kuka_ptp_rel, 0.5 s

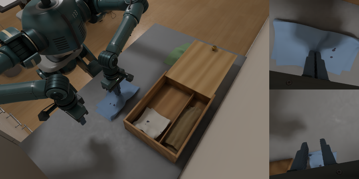R joints 121 54 -114 106 -73 87 136, 440 -262 127, 0 0 -100, -100 -2 0, 28. L joints 107 5 -108 90 -76 73 82, 431 -44 51, 6 0 -100, 3 -100 0, 2. Torso joints 258. Base. Camera 833 -355 739, -40 43 -80, 79 62 -6

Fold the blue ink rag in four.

L: PTP_REL {A1 2.46, A2 0.65, A3 2.36, A4 -0.64, A5 2.45, A6 3.03, A7 -1.25}
L: GRIP(2.0)
